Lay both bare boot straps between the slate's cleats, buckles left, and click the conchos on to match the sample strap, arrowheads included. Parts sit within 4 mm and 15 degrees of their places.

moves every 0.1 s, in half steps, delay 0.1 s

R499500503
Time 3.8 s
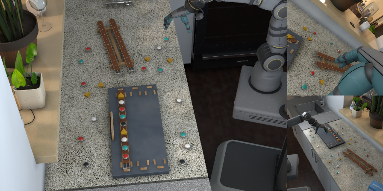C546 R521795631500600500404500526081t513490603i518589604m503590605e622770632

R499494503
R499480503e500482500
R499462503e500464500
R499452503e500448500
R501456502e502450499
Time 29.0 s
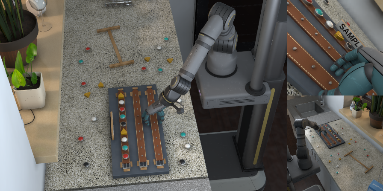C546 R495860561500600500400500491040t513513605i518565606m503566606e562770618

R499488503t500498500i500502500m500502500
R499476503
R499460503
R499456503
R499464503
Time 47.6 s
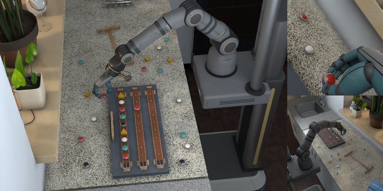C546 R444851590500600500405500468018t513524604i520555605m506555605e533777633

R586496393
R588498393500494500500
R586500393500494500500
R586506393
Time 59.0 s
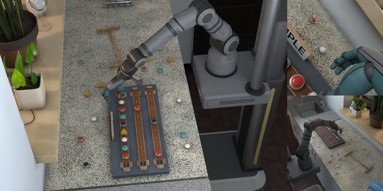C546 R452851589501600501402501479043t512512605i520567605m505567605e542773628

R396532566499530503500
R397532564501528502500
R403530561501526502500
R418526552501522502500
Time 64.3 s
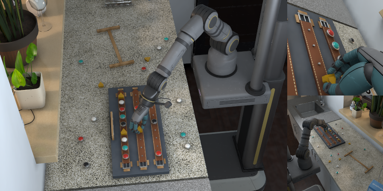C546 R481857549500600500424500434015t513527604i520553605m505555605e545774621

hold
R497498503
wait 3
R502504504500494500500t498510497
R502508505501488502500
R502510505501488502500
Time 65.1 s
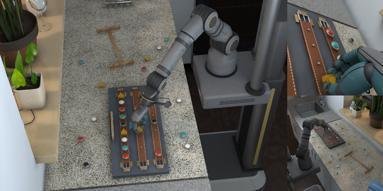C546 R481857549500600500425500434015t512527604i520553604m505555605e545774621

R502510504
R501508502
R498506501
hold
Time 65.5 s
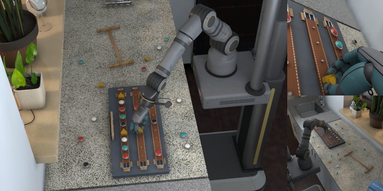C546 R481859550500600501428500430015t511526604i520553604m505555605e544774622

R499500503
hold
Rt501510497
hold
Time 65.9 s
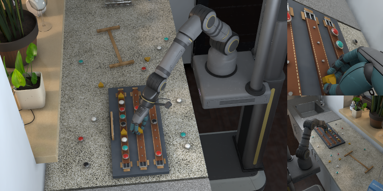C546 R481859550500600500428500430015t511526604i520553604m505555605e544774621

Rt501508498i500498500m500493498
Rt500503499i500499500m500498499
R499498503t499500500i500501500m500501500
Rt499499500m500501500
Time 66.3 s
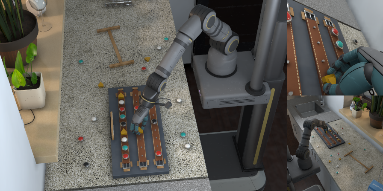C546 R481859550500600500428500430016t512526604i520553605m505555605e544774621

Rt500498500i500502500m500502500
Rt500498500i500503500m500502500
Rt500493500i500506500m500506500
Rt501493500i500506500
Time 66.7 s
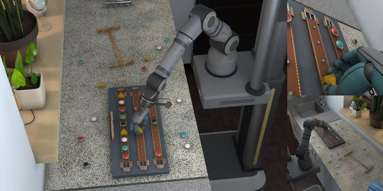C546 R481859550500600501428500430020t511524604i520555605m505558605e544774621

hold
R499494503t501497500i500503500m501501500
R495480509t501497500i500503500m501502500
R486466522t501496500i500504500m500503500
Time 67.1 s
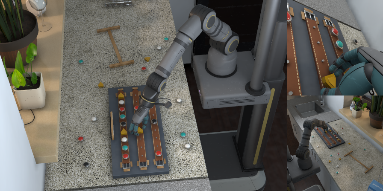C546 R481859550500600501428500430032t512517604i520561605m505563605e544774622

R468460551m500503500
R451464581t500496500i500504500m500503500
R436472606
R429480615499498498500
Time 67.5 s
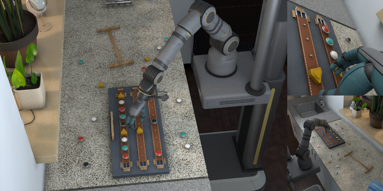C546 R477853557499600501428500430040t513513604i520566605m505566605e543772627

R424486619
R425488621
R425492621500498500500
R425500621
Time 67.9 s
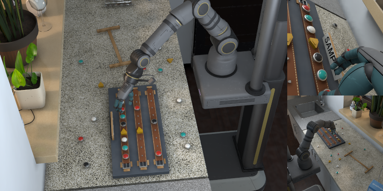C546 R466851574500600500429500430043t512512604i520567605m505567605e539771639

R425510621
R426520619
R428528618
R429532615
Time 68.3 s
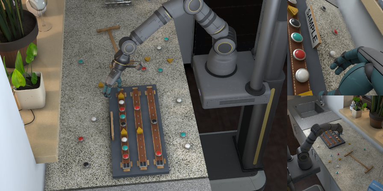C546 R451851597500600500430500429043t512512604i520567605m505567605e533774649

R431534610500498500500
R439532600
R454528578
R469520553
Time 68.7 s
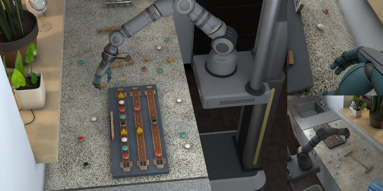C546 R439857616500600500430500428043t512512604i520567605m505567605e525782658

R484512527
hold
hold
hold
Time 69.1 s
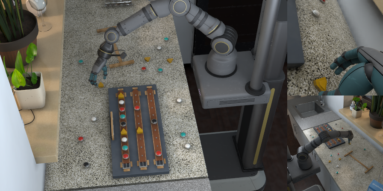C546 R435860623500600500430500428043t512512604i520567605m505567605e523786661

hold
hold
hold
R501498497
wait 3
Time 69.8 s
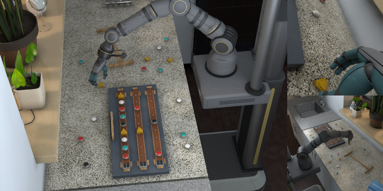C546 R435860623500600500430500428043t512512604i520567605m505567605e523786660

R501512502
R502522504498502501500t500501501
R502530504i500499501m500499500
R501528502t500503500i500497500m500497500
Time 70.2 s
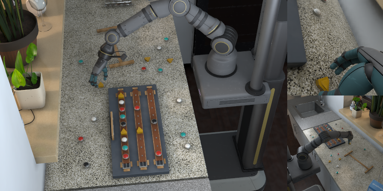C546 R435862623500600500430500429043t512512605i520567605m505567605e523786661

R502522499t500509500i500492500m500492500
R500514500t500512500i500488500m500488500
Rt500511500i500489500m500488500
Rt500502499i500499500m500499499
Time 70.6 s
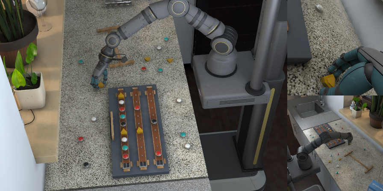C546 R436866623500600500430499429026t512519605i520558605m505557605e522788661

R500504500t501508498i499498499m500497499
Rt501513497i499496499m500495498
Rt501516496i499493498m500493498
R500500500
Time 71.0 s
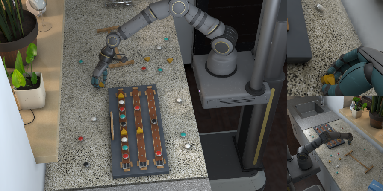C546 R436866623500600500430500429017t513525604i520554605m505554605e522788661

R502484495
R509466487m499494498
R526446466t501511497
R548440446500502500500
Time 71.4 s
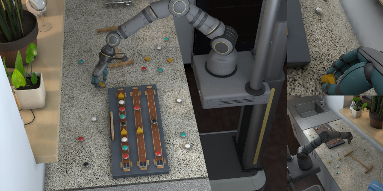C546 R436864622500600500430500429016t513526604i520554604m505554605e523786661

R566448422
R577462408500504500500
R585476401
R588486397
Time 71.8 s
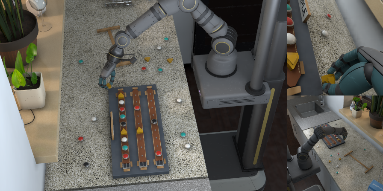C546 R448854608499600500428499430015t513526604i520553604m504554605e530777656

R588492397499502498500
R588496397499504498500
R588498397
R589498396500504500500
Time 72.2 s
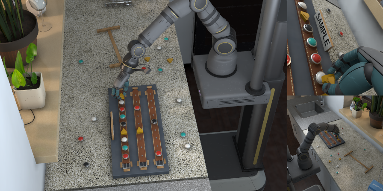C546 R463853590500600499427499432015t513526604i520553604m504554605e539770647

R589498394
R587498395500504500500
R588498397
R588500397t499511497
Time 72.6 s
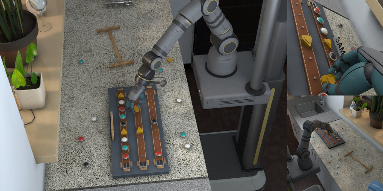C546 R478853572499600500426499433015t513526604i520553604m504554605e547767637

R583504401500502500500
R576510411500504500500
R557518433
R539522456
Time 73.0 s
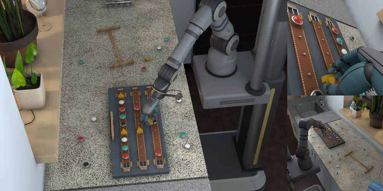C546 R493854555500600500425500434015t512526604i520553604m504554605e554767628

R517516479
hold
hold
hold
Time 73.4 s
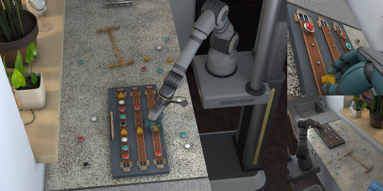C546 R496857551500600500424500435015t512526604i520553604m504554605e555769623

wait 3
R500498504
hold
Ri499496500m501493497
hold
hold
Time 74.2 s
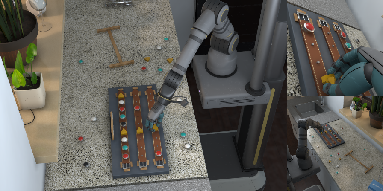C546 R496857551500600500424500435015t512526604i520553605m505554605e555768623

hold
R498504501500498500500
R500508500499496498500
R500510500
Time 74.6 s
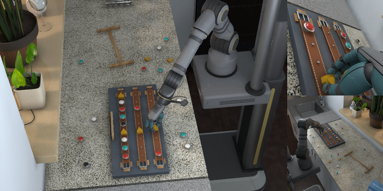C546 R496857551500600500424500434015t512526604i519553605m506554605e555768623

R498510501
R498508501500498500500
R498508501
hold
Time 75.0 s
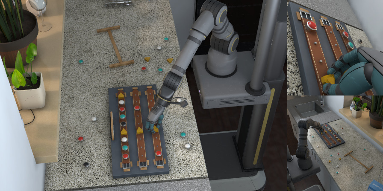C546 R496859551500600500426500433015t512526604i519553605m506554605e554769623

R499502503
hold
hold
Rt501506499i500498500m500496499
R499500503t500499500i500499500m500499500
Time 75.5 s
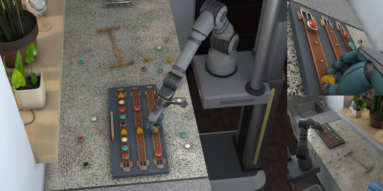C546 R496859551500600500426500433015t512525604i519553605m506554605e554769623

Ri500501500m500501500
Rt500499500i500502500m500502500
Rt500499500i500503500m500503500
Rt500498500i500503500m500503500
Rt500493500i500507500m500507500
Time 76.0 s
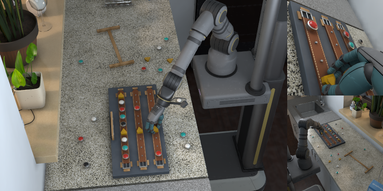C546 R496859551500600500426500433020t512523604i520555605m506556605e554769623

Rm500505500
R501494502t501498500i500502500m500501500
R503482501500502500500t501496500i500503500m500503500
R513470501500504500500t500497500m500502500
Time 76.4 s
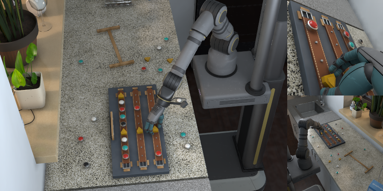C546 R496859551500600500426500433031t512518604i520561605m506561605e554769623

R535462500500512500500t500496500i500504500m500504500
R563468498500518500500
R591486497500526500500t500497500i500503500m500503500
R603508495500530500500
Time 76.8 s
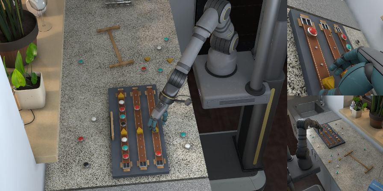C546 R501854551500600500422500437038t513514604i520565606m506565605e559767624

R601526496500530500500t500498500i500502500
R588532496500526500500
R565530497500520500500
R543524498500514500500
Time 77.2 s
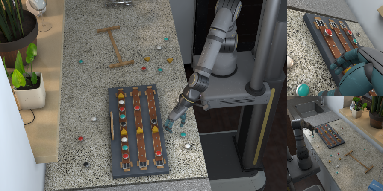C546 R519857550500600500413500451042t512512604i520567606m506567605e569766624

R522514501
hold
hold
hold
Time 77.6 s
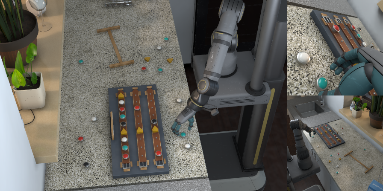C546 R525860549500600500410500457042t512512604i520567605m506567605e571766622

R498510501
R498520501501500497500t500502500i500498500m500498500
R498526501t500505500
R498526501t500503500i500498500
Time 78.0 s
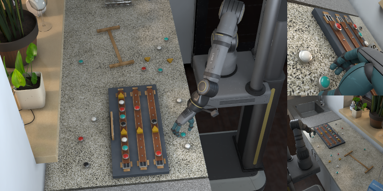C546 R525862549500600500410500457042t512512604i520567606m506566605e571767621

R499520503t500507500i500493500m500494500
R499514503t500511500i500488500m500488500
Rt500511500i500487500m500488500
Rt500502500i500498500m500499500
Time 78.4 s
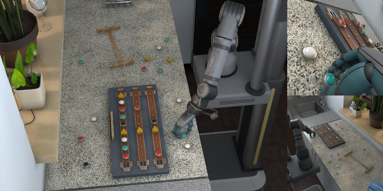C546 R525866549501600500410501457023t513522605i520558606m506557605e571768618

Rt501506498i499496498m499498498
R499504503t501511497i499495498m499496498
Rt501513496i499494498m499494498
R496500502i499493498m500494498
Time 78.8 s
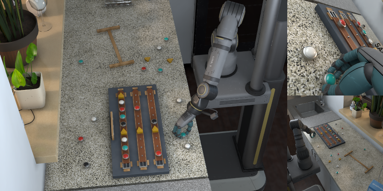C546 R525866549501600500410501456019t513524604i520556605m505556605e571768618

R493490499500502500500m500494498
R484478494500504500500
R464464479500508500500
R442456463500510500500
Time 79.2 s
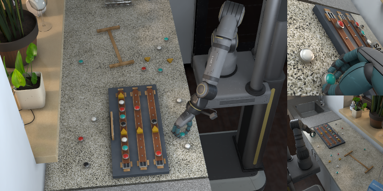C546 R523864548501600500409501458018t513525604i520556605m505556605e571768618

R420456448500514500500
R408462441500516500500
R405474440500518500500
R413488443498516501500
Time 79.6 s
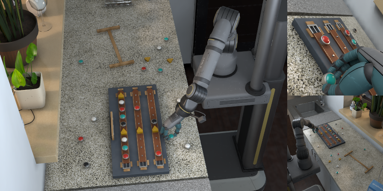C546 R510857539501600501406501466018t513525604i520556605m505555605e566771613

R433500458498512501500
R455506474498508501500
R477506488
R489502496498502501500t499511497
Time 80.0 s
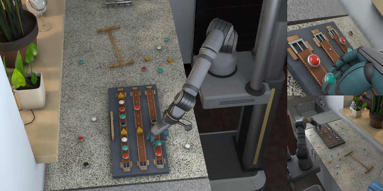C546 R499857532501600501404501473018t513525604i520556605m505555605e559779605

hold
hold
hold
R501502502t501507498i500496499m500496499
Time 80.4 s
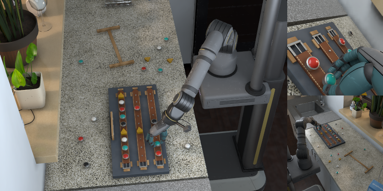C546 R498857531501600500404501473018t511525604i520555605m505556605e559780604

R503506501501500502500
R503508501
R500510500
R498508501
